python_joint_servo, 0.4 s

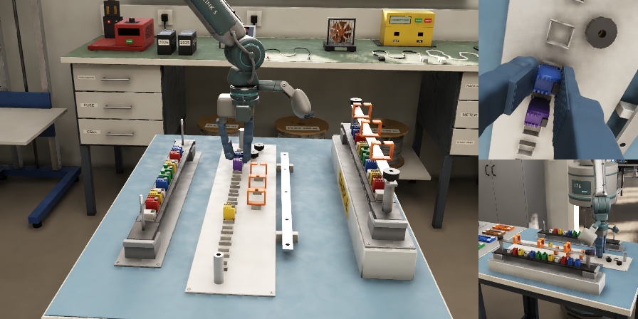R joints -33 84 56 0 39 113, 600 371 24, 0 0 -100, 98 17 0, 21. Torso joints 478. Base. Camera 874 -800 504, -22 90 -38, 97 24 1
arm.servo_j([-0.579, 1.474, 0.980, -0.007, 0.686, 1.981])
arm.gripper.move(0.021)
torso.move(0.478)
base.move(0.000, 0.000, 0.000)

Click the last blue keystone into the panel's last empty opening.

arm.servo_j([-0.589, 1.304, 1.208, -0.008, 0.627, 1.992])
arm.gripper.move(0.000)
